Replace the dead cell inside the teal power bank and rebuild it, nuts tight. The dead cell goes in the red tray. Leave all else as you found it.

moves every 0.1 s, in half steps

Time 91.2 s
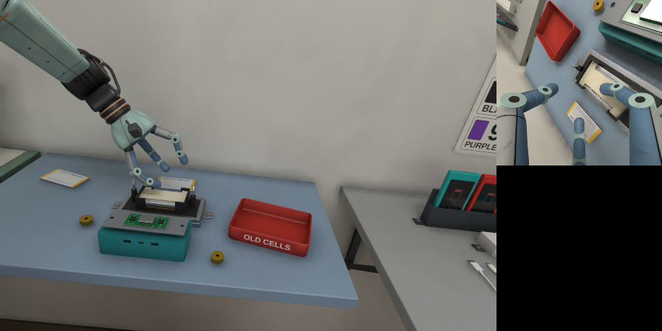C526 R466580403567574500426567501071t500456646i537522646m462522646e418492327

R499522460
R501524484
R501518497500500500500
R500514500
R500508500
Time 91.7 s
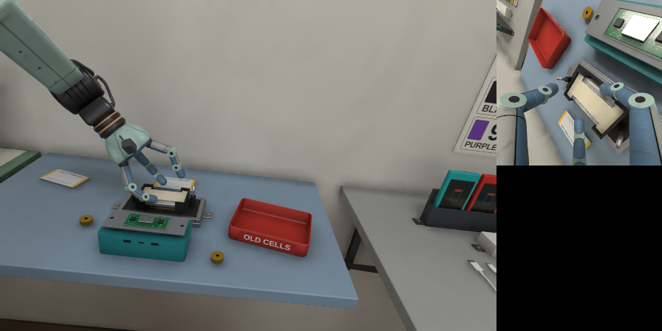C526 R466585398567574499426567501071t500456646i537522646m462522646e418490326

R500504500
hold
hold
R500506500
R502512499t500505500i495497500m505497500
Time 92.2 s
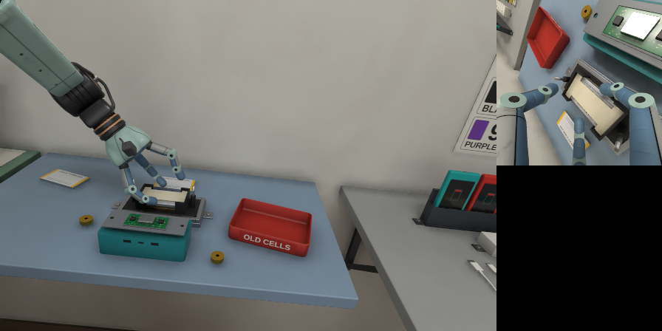C526 R466586398567574499426567501071t500456646i537522646m463522646e418491327

R502512499t500511500i490494500m510494500
R500510500t500511500i490494500m510494500
R500506500t500501501i499499500m501499500
R500504500t500502500i495497499m505498499
Rt500505498i491496497m509496497
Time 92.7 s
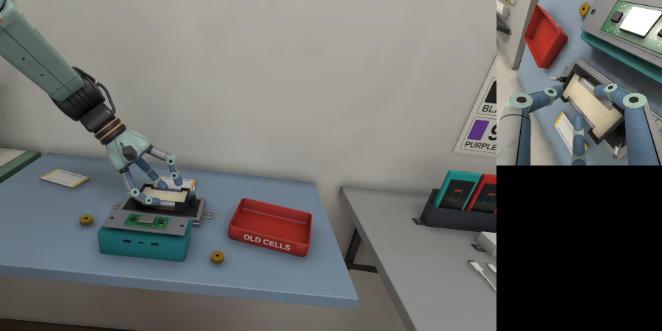C526 R466588398567574499426567501054t500465646i531516646m469516646e419492327

R501504502t500510497i487494496m513494496
hold
R503504501
Rt500501500
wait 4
R502498499499500503500
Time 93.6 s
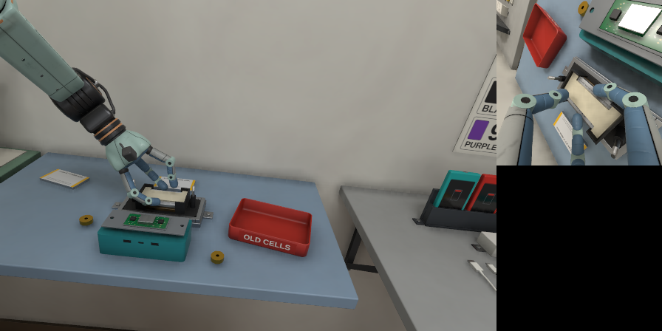C526 R466589398567574499426567501047t500474644i531514646m469514646e419492328

R500494500500500504500
R498490501
R498488501
R500484500m513497497
R500480500
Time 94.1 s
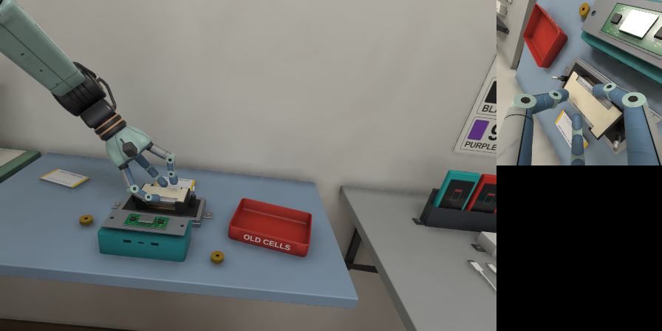C526 R466587398565576499424565501047t500474644i531514646m469513646e419491326

R500478500
R500478500
R500486500
hold
hold
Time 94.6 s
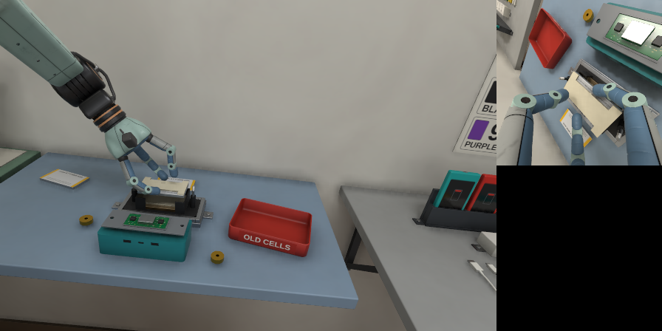C526 R466582398565576499424565501046t500474644i531514646m469513646e419489325

hold
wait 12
R500498500499500503500
R500496500
R500492500
R500490504
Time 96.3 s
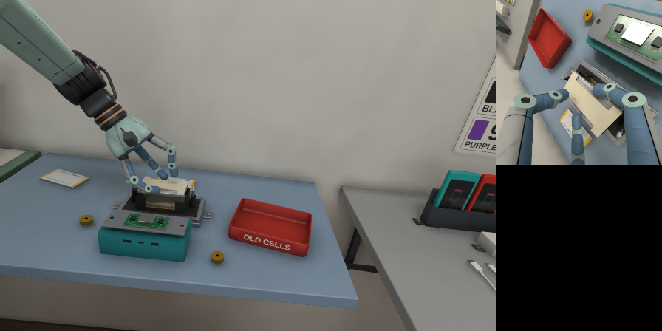C526 R466581398564576499424564500046t500474644i531514646m469513646e419489324

R501488527
R501490554
R499496584
R501504604
R500518602
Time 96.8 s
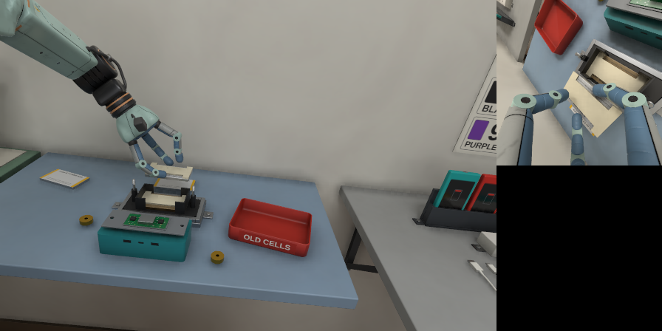C526 R466580415564577498423564501046t500474644i531514646m469513646e419502334

R500532586
R501542554
R501548524
R499538507
R499528503
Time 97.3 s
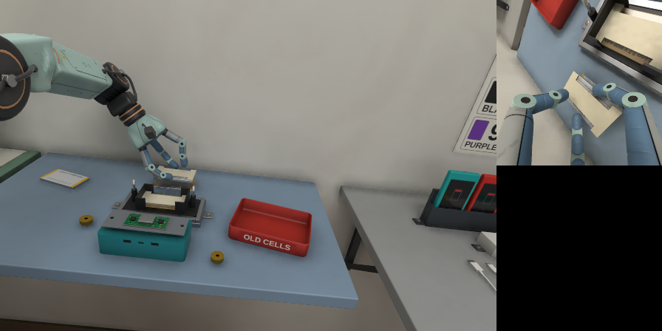C526 R466590427564577498423564500046t500474644i531514646m469513646e420524344

hold
R500504500
hold
hold
hold
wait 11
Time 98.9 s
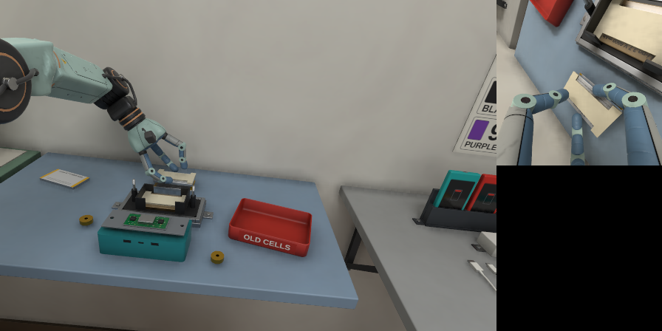C526 R466592428564577499423564501046t500474644i531514646m469513646e420524344

R502506499
R502510499500498500500
R502512499
R500508500
R500506500
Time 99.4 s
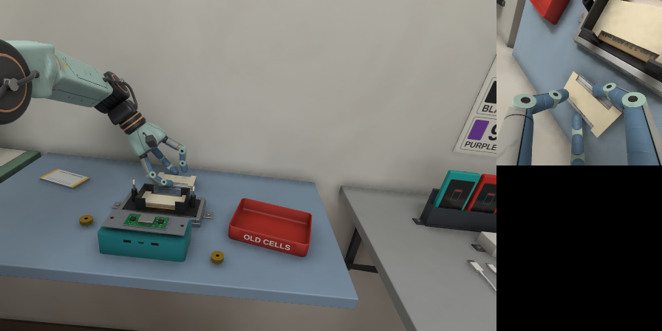C526 R466595427564577499423564500046t500474644i531514646m469513646e420524344

hold
Rt500496501i492499498m508499498
R500498500t500490502i499503500m501503500
R500496500t500487502i504506500m496506500
R500494500t500489501i505507500m495507500
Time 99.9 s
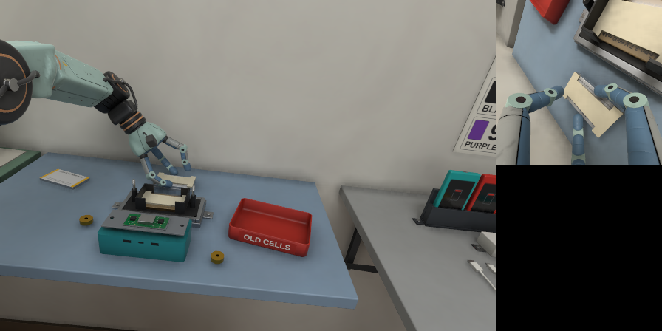C526 R466594428564577499423564500057t500463646i532517646m468517646e420524344

Rt500494501m495506500
Rm497503500
Rm499501500
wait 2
R500496500
R500488500t500497500i502501500m498501500
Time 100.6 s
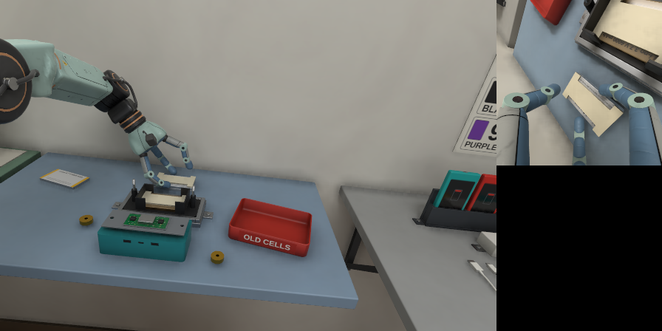C526 R466594428564577499423564500066t500459647i536521646m464521646e420524344

R501464497
R501440488
R500438453
R500450414501502497500
R500472389500502496500
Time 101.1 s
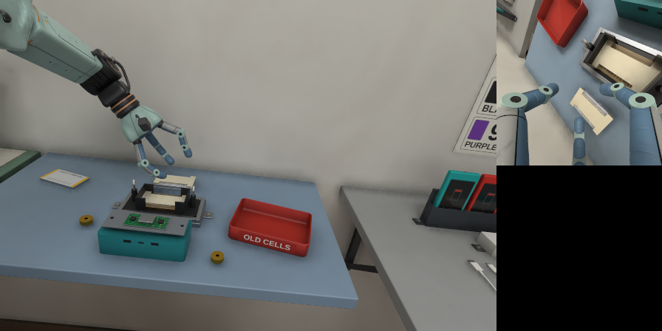C526 R466580415566576500424566501071t500456647i537522646m463522646e419505336

R498494386500502496500
R499512412
R499524446
R500530475
R501528493
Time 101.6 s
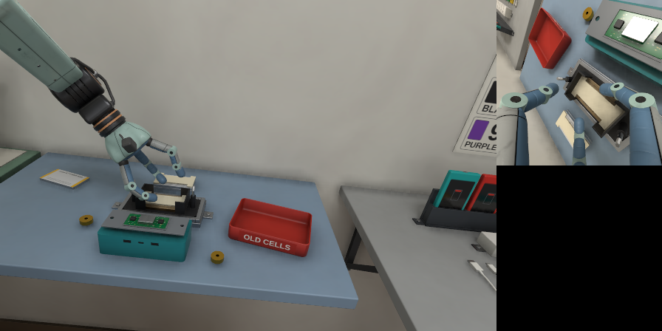C526 R466585398567574500426567501071t500456647i537522646m463522646e418490326

R500524500
R501518502
R501512502
R500508500
hold
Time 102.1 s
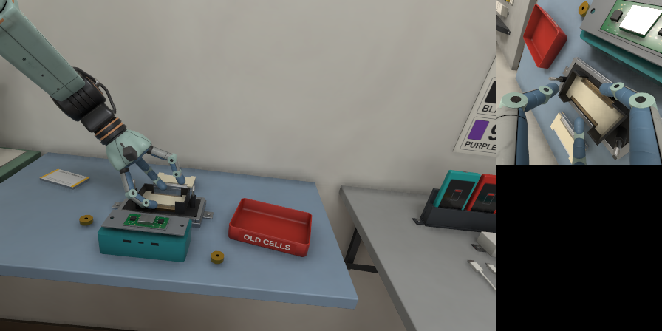C526 R466589398567575499425567501071t500456647i537522646m463522646e419492327

hold
hold
R501506502
R501512502t500506500i496497500m505497500
R500512500t500512500i490494500m510494500
R500508500t500512500m510494500
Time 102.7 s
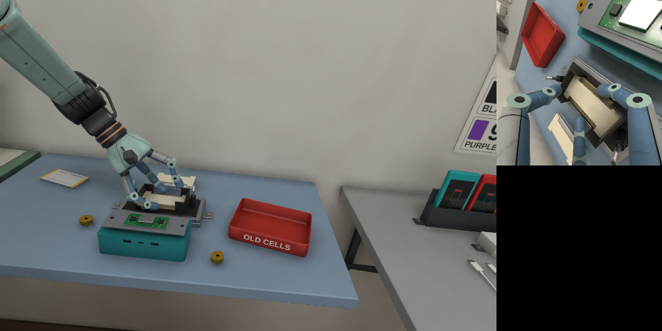C526 R466591398567575499425567501057t500464647i532518646m468518646e419493328

R500506500t500502500i499499500m502499500
R500504500t500503499i495497499m505497499
R500504500t500505498i491495497m510495497
R500504500t500508497i489495497m511495496
R502504499
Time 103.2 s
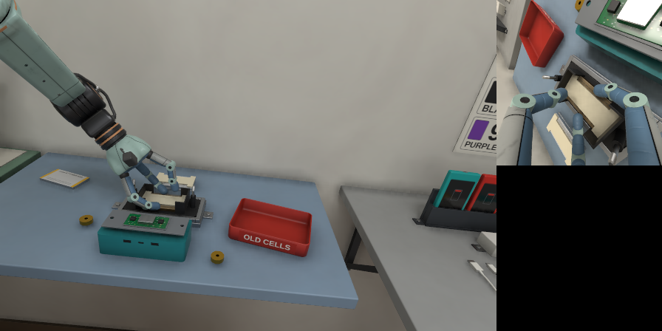C526 R466591398567575499425567501048t500472644i531515646m470515646e419493328

Rm511496497
Rm511497497
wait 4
R502498499501500502500
R500494500500500504500
R498486501500500504500
R498482501
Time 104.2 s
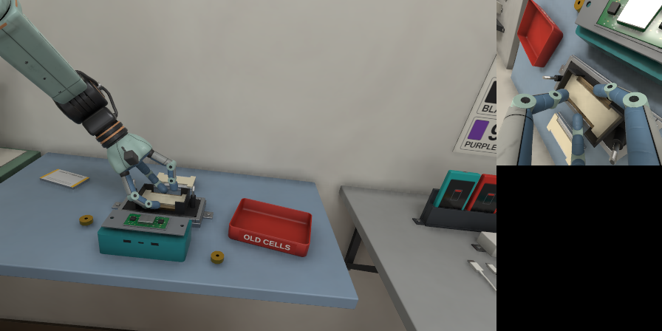C526 R466590398565576499424565501047t500474644i531514646m470514646e419492328

R500476500
R500470500
R500468500
R500470500
R500480500
